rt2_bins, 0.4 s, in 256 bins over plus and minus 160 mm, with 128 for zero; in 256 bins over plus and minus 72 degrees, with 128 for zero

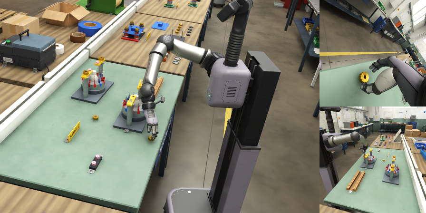R 398 119 41, 0 0 -100, -22 98 0, 44, tips 12 11 104, 19 67 106, 5 68 106, -8 34 56. Base. Camera 602 1470 1000, -14 -85 -51, -99 10 11

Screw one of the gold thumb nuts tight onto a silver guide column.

0 128 129 113 128 128 128 118 128 128 128 128 128 128 128 128 128 128 128 128 128 128 128
